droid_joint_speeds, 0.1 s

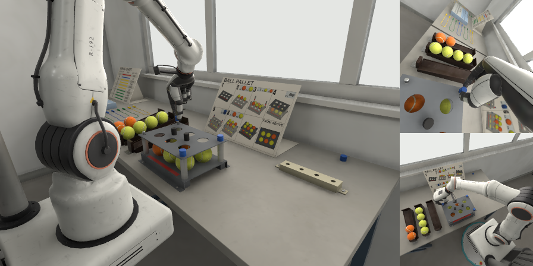R joints -16 9 114 33 45 -91, 545 253 154, 1 -1 -100, 44 90 0, 6, tips 21 47 176, 22 84 178, 10 64 89, -14 61 80, -31 60 73. Torso joints 474. Base. Camera -85 -450 436, 69 63 -37, 66 -75 -4

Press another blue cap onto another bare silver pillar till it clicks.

[-0.01, 0.02, -0.01, 0.01, -0.01, 0.00, 1.00, 0.000, 0.000, 0.000, 0.000, 0.000, 0.000, 0.000, 0.000, 0.000, 0.000, 0.000, 0.000, 0.000, 0.000, 0.000, 0.000, 0.000, 0.000, 0.00]
